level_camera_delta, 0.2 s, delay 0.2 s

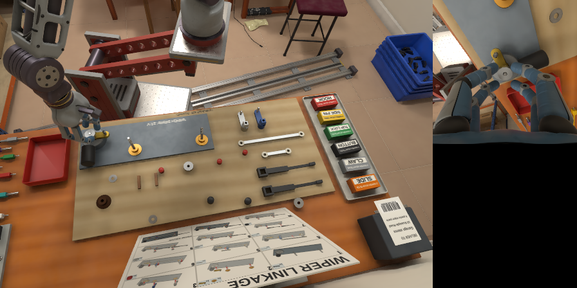R -343 631 354, 0 100 0, -22 0 -98, 20, tips 18 -18 147, 18 18 146, -18 18 147, -18 -18 147. Base. Camera 1508, 5 89 45, 100 -5 0

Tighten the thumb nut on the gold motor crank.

R500512500500487500499t500499500i500501501m500500500r500500500 B500500500
